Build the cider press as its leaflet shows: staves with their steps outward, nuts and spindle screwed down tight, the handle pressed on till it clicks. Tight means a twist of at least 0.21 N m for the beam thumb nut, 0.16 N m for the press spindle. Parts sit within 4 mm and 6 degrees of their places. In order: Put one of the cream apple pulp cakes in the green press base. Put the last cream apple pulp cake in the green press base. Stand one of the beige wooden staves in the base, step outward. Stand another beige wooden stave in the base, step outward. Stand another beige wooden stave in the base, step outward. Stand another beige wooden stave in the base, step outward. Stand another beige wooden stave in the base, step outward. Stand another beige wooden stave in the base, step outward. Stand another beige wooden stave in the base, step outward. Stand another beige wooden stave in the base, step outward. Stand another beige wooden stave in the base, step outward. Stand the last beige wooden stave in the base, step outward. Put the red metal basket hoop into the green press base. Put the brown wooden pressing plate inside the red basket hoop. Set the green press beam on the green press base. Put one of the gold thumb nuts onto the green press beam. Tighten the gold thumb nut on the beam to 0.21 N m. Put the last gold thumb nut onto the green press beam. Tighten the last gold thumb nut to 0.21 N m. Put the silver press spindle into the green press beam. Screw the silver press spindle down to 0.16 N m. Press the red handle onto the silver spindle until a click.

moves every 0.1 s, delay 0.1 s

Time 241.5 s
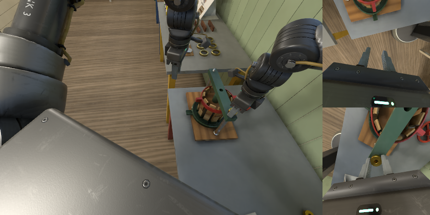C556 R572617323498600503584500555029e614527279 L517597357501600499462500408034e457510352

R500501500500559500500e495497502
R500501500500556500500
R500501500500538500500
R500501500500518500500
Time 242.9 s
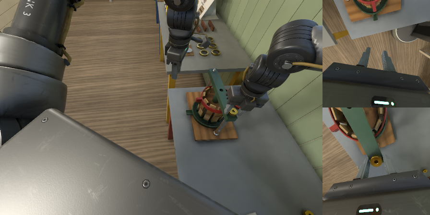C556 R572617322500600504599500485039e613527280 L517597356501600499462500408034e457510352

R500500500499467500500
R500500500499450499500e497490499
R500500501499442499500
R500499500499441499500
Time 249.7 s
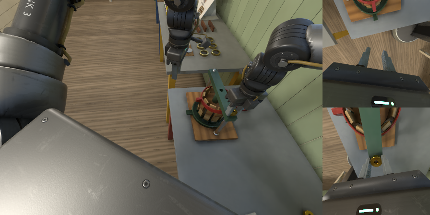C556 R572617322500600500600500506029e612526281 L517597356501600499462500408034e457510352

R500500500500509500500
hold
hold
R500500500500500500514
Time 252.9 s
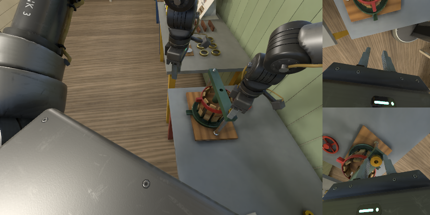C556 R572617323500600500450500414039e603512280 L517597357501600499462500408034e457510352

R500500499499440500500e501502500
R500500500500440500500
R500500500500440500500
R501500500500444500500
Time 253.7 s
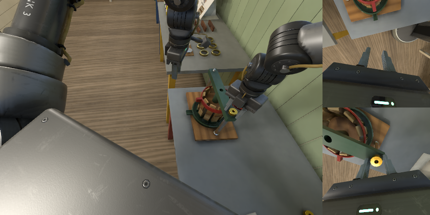C556 R572617322500600500565500424039e601510280 L517597357501600499462500408034e457510352

hold
R500500500500500500461
hold
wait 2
R500500500
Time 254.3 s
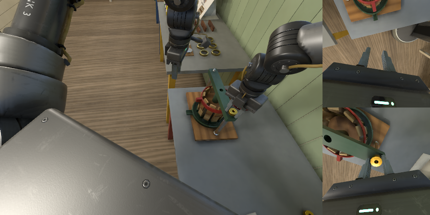C556 R572617322500600500565500424029e601510280 L517597357501600499462500408034e457510352

hold
R500500500500512500500
R500500500500533500500
R500500500500551500500
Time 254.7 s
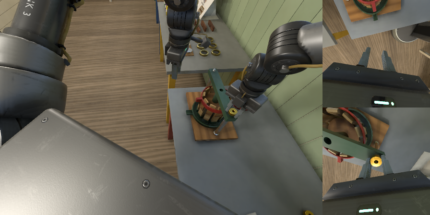C556 R572617322501600500557500418029e601510280 L517597357501600499462500408034e457510352

R500500500500558500500
R500500500500560500500
R500500500500560500500
R500500500500560500500e509510500
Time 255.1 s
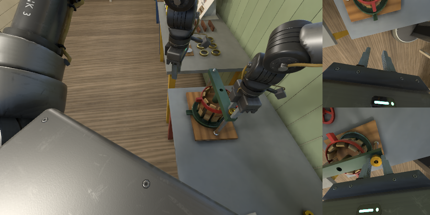C556 R572617322500600500476500403029e605516280 L517597357501600499462500408034e457510352

R500500500500560500500
R500500500500560500500
R500500500500559500500
R500500499500559500500e506509500
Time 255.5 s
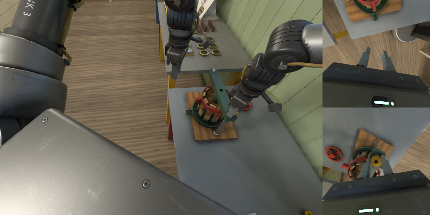C556 R572617322500600499420500440029e608519281 L517597357501600499462500408034e457510352

R500500499501559500500
R500500499500560500500
R500500499500560500500
R500500499500560500500
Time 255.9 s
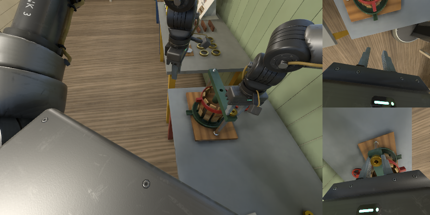C556 R572617322500600500401500514029e610523280 L517598356501600499462500408034e457510352

R500500499500560500500e503508501
R499500500500559499500e498499501
R499500500500560499500
R499500500500560500500e500501500
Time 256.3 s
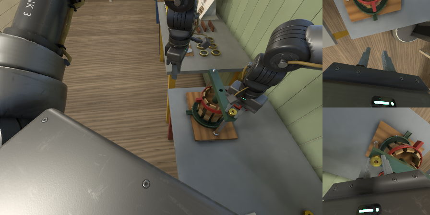C556 R572618322500600500440500580029e611526281 L517598357501600499462500408034e457510352

R499500499500560500500e499498500
R499500499500560499500
R499500500500560500500e498499501
R499500500500560500500e499498500
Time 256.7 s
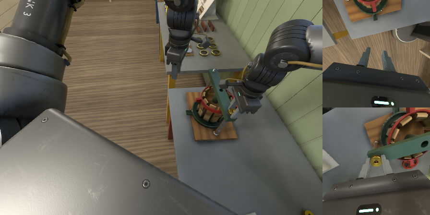C556 R572618322500600500523500597029e611526281 L517598357501600499462500408034e457510352

R499500500500560500500
R499500500500559500500e501502500
R499500500500560500500e499498500
R499500500500560500500
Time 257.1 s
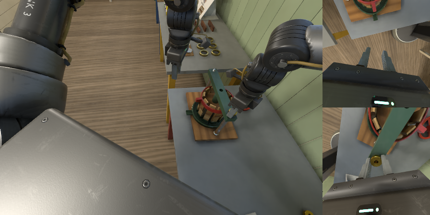C556 R572618322500600500585500552029e611526281 L517597357501600499462500408034e457510352

R500500500500560500500
R500500500500548500500e504508500
R500500500500527500500
R500500500500510500500
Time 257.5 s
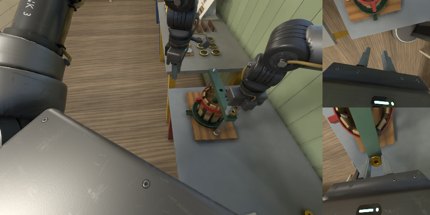C556 R572618322500600500600500495029e612528281 L517597357501600499462500408034e457510352

hold
hold
R500500500500500500514
R500500500500499500510
hold
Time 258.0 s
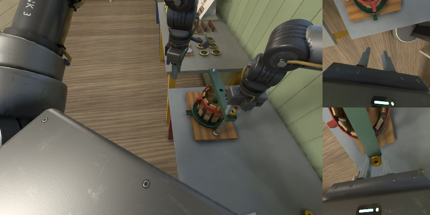C556 R572618322500600500600500491029e612528281 L517597357501600499462500408034e457510352

hold
R500500500500497500500
R500500500500479500500
R500500500500458500500
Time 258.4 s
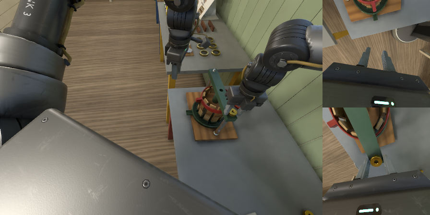C556 R572618322500600500600500493039e612528281 L517597357501600499462500408034e457510352

R499500500500444500500e495488499
R499500500500440500500
R500499500500440500500
R500499499500440500500
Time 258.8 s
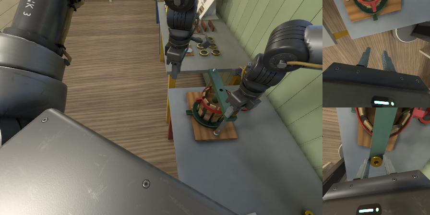C556 R572618322500600500579500561039e610524281 L517597357501600499462500408034e457510352

R500499500500441500500e494487499
R500500500500440500500
R500500500500440500500
R500500499500440500500
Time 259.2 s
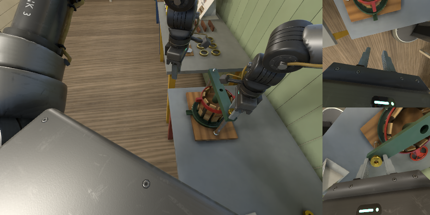C556 R572618323500600500523500597039e608520281 L517597357501600499462500408034e457510352

R500500500500440500500e492487499
R500500500500440500500
R500499500500441500500
R500499499500440500500
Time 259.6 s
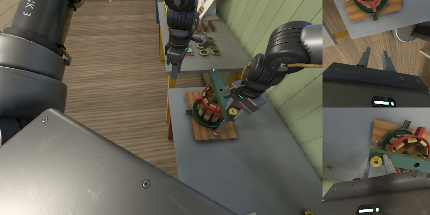C556 R572618322500600500439500579039e605515280 L517597357501600499462500408034e457510352

R500500500500440500500e491488499
R500500500500441500500e496495500
R500500500500441500500
R500500500500440500500e502501500
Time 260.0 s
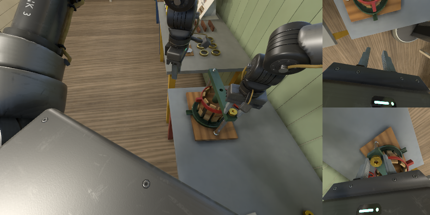C556 R572618322500600500403500523039e603512280 L517597357501600499462500408034e457510352

R500500500500440500500
R500500500500440500500e500500500
R500500500500440500500e501501500
R500500499500440500500
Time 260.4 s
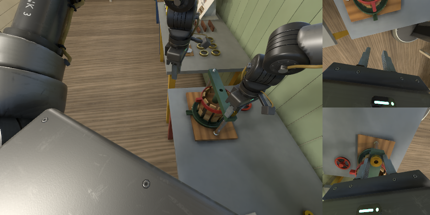C556 R572618322500600500415500447039e602512280 L517598357501600499462500408034e457510352

R500499500500441500500e502502500
R500499500499440500500
R500500500499440500500e501502500
R500500500500440500500
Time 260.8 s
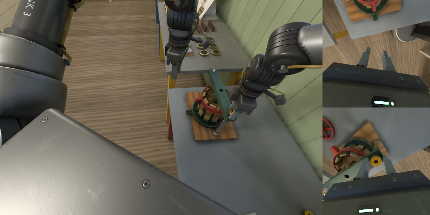C556 R572618322500600500487500401039e602512281 L517598357501600499462500408034e457510352

R500500500500440500500
R500500500500444500500
R500500499500462500500
hold
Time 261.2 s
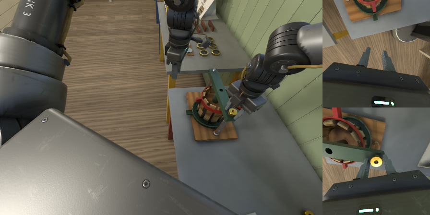C556 R572618322500600500552500414039e601511280 L517597357501600499462500408034e457510352

R500500500500496500500
hold
hold
hold
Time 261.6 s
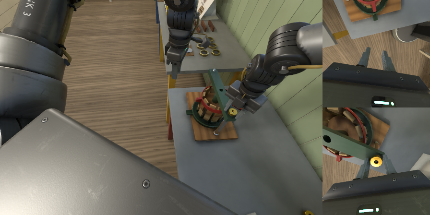C556 R572618322500600500565500424039e600510280 L517597357501600499462500408034e457510352

R500499499500500500461
hold
hold
R500500500
hold
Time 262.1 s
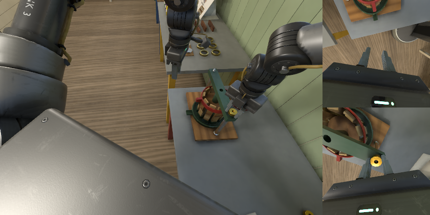C556 R572617322500600500565500424029e601510280 L517597357501600499462500408034e457510352

hold
R500500500500512500500
R500500500500533500500
R500500500500551500500
R500500500500559500500
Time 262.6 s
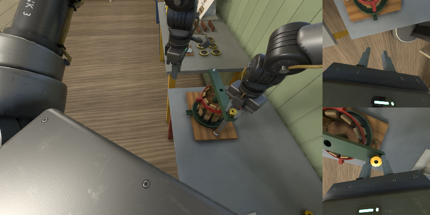C556 R572617322500600500543500410029e602512280 L517597356501600499462500408034e457510352

R500500500500559500500
R500500500500559500500
R500500500500560500500
R500500500500560500500
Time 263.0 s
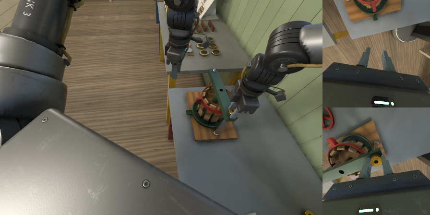C556 R572618322500600500467500405029e606517281 L517597356501600499462500408034e457510352

R500500499500560500500
R500500499500559500500
R500500499500559500500e507510500
R500500499500560500500
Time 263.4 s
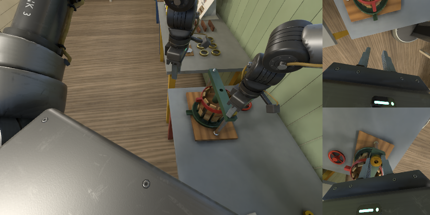C556 R572618322500600500410500457029e609522281 L517597356501600499462500408034e457510351

R500500499500560500500
R500500499500560500500
R500500499500560500500e503509501
R499500499500559500500e502504500
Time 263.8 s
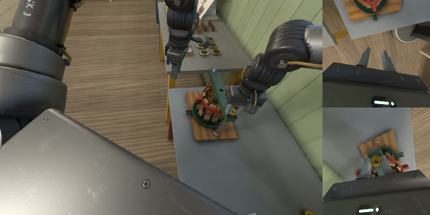C556 R572618322500600500403500524029e611525281 L517598356501600499462500408034e457510352

R499500499500560500500e499499500
R499500499500559499500
R499500499500560499500e499501501
R499500499500560499500e499500501
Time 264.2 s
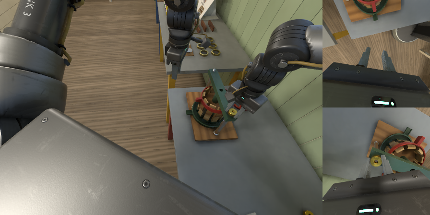C556 R572618322500600500448500585029e611526281 L517597356501600499462500408034e457510352

R499500499500560499500e499500501
R499500500500560499500e497497501
R499500500500560500500e498496500
R499500500500560500500
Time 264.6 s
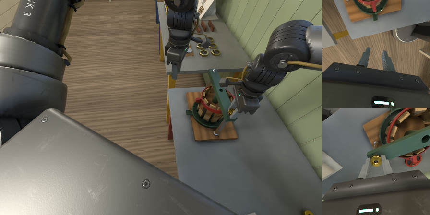C556 R572618322500600500533500594029e611526281 L517597357501600499462500408034e457510352

R499500500500559500500e500500500
R499500500500560500500e500500500
R499500500500559500500
R499500500500560500500
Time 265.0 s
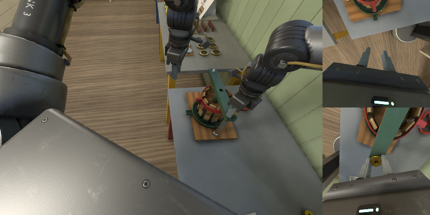C556 R572618322500600500585500552029e611526281 L517597357501600499462500408034e457510352

R499500500500548500500
R500500500500528500500e500503501
hold
hold
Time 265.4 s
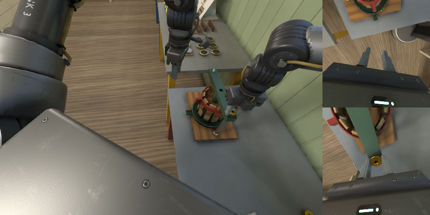C556 R572618322500600500600500493029e612529281 L517597357501600499462500408034e457510352

hold
R500500500500500500514
R500500500500500500510
hold
hold
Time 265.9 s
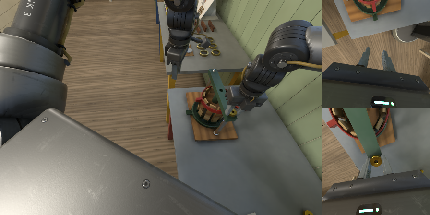C556 R572618322500600500600500491039e612528281 L517598357501600499462500408034e457510352

R500500500500496500500
R500500500500478500500
R500500500500458500500
R500500500500444500500
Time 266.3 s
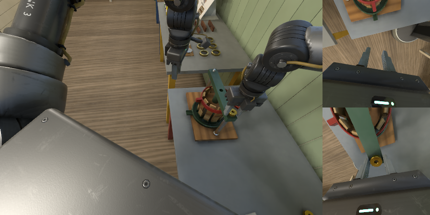C556 R572618322500600500600500508039e612528281 L517598357501600499462500408034e457510352

R500500500500440500500e494488500
R500500500500441500500
R500499500500440500500
R499500499500440500500
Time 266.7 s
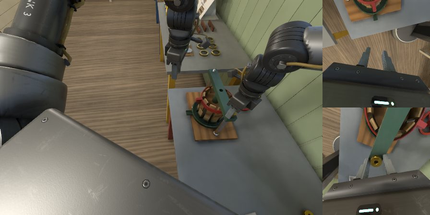C556 R572618322500600500573500569039e610524281 L517598357501600499462500408034e457510352

R500499500500440500500e493487499
R500500500500440500500
R500499500500441500500
R500500500500441500500e493488499
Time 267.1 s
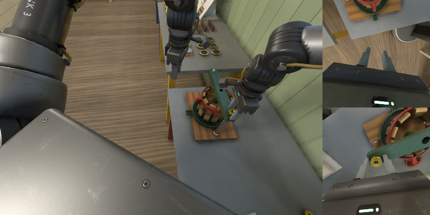C556 R572618322500600500503500600039e608520281 L517598356501600499462500408034e457510352

R500500500500440500500
R500500500500440500500
R500500499500440500500
R500499500500440500500e491487499
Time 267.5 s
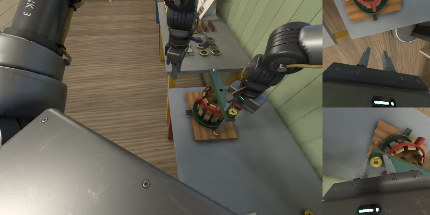C556 R572618322500600500431500573039e605516281 L517597357501600499462500408034e457510352

R500500499500440500500e495492499
R500499500500440500500
R500500500500441501500e500499499
R500499500500441500500e501501500
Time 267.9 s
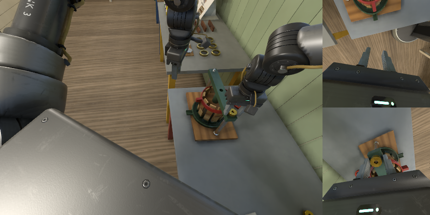C556 R572618322500600500400500503039e603513281 L517597357501600499462500408034e457510352

R500500500500444500500
R500500500500461500500
hold
hold
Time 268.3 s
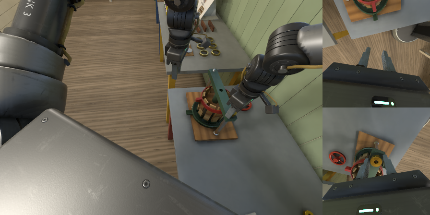C556 R572618322500600500421500438039e602512281 L517597357501600499462500408034e457510352

hold
hold
R500500500500500500493
hold
hold
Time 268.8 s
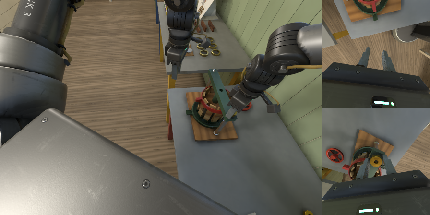C556 R572618323500600500424500435033e602512281 L517597357501600499462500408034e457510352

R500500499500500500493
hold
R500500499500500500493
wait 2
R500500499500512500500
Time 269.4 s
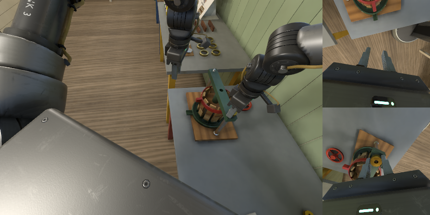C556 R572618322500600500424500435029e602512280 L517597356501600499462500408034e457510352

R500500499500534500500
R500500499500553500500
R500500499500561500500
R500500499500562500500e509511500
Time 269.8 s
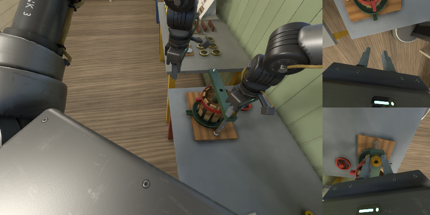C556 R572618322500600500406500466029e604515280 L517597356501600499462500408034e457510352

R500500499500562500500
R500500499500562500500
R499500499500562500500
R499500499500562500500e505510501
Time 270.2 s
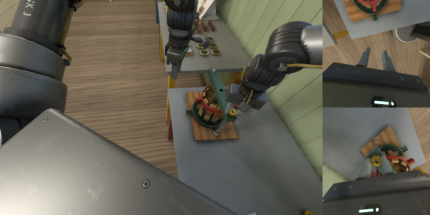C556 R572618322500600500416500554029e609521281 L517597356501600499462500408034e457510352

R499500499500562500500
R499500499500563500500
R499500499500563500500
R499500500500562500500e504510501
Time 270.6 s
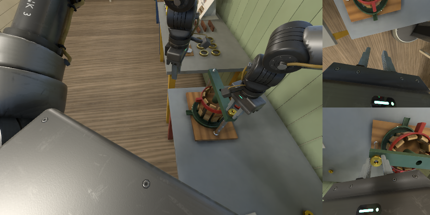C556 R572618322500600500472500596029e610524281 L517598356501600499462500408034e457510352

R499500500500561499500
R499500500500562499500e499501501
R499500500500562500500e498500501
R499500500500562500500e499498500
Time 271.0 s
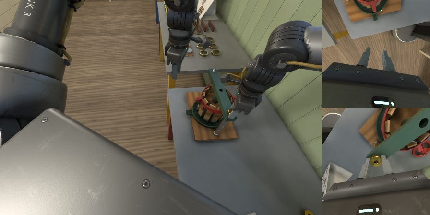C556 R572618322500600500551500586029e611527281 L517598357501600499462500408034e457510352

R499500500500562500500e499498500
R499500500500550500500
R499500500500528500500
R500500500500511500504
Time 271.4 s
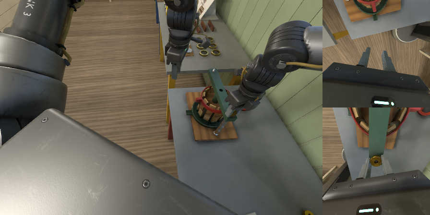C556 R572618322500600500597500523029e611526281 L517597357501600499462500408034e457510352

hold
hold
hold
hold
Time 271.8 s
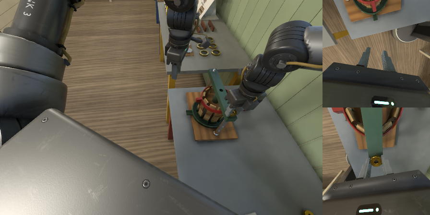C556 R572618322500600500598500519029e611527281 L517597357501600499462500408034e457510352

R500500500500501500517
hold
hold
hold
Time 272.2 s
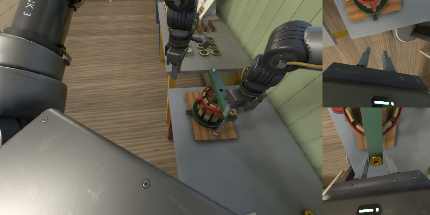C556 R572618322500600500598500518046e611527281 L517597357501600499462500408034e457510352

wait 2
R500486500 L500500500500500500516
R499472500e498479494
R499460500e494465490
R500460499e492462488
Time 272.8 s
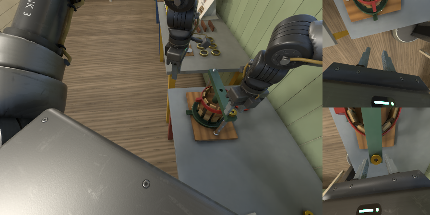C556 R572614322500600500598500518046e611523280 L517598357501600499462500408036e457510352

R500472499
R500487500
hold
hold
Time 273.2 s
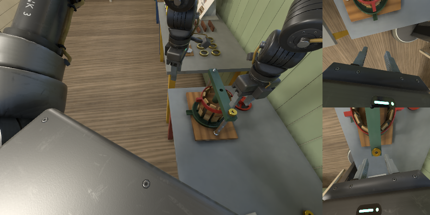C556 R572603322500600500598500518046e609513277 L517597357501600499462500408050e457510352

R500500500
hold
hold
hold
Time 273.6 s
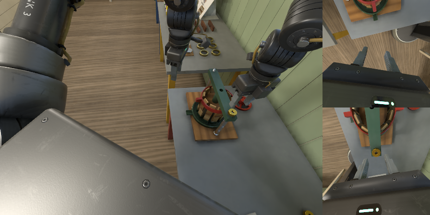C556 R572603322500600500598500518046e609513277 L517597357501600499462500408050e457510352

hold
L502500500
L503500499
hold
hold
